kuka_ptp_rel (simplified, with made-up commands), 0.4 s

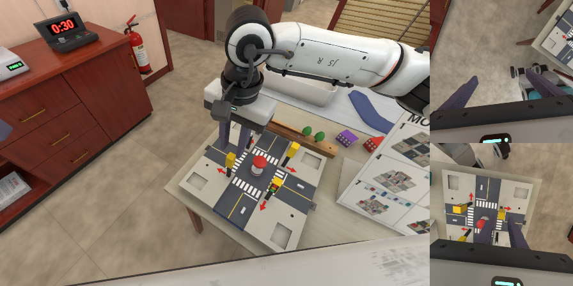R joints 85 29 -78 111 -91 100 122, 395 -86 980, 0 0 -100, 66 75 0, 34. L joints -7 123 31 113 129 -95 36, 340 334 1162, 0 0 -100, 0 -100 0, 128. Torso joints 383. Base. Camera 143 -9 1344, 60 -8 -80, -13 -99 0

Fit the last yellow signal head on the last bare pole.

R: PTP_REL {A1 3.13, A2 0.21, A3 -1.22, A4 -0.23, A5 2.67, A6 -0.67, A7 0.08}
L: PTP_REL {A1 -0.05, A2 -0.11, A3 0.07, A4 0.13, A5 -0.09, A6 0.01, A7 0.12}
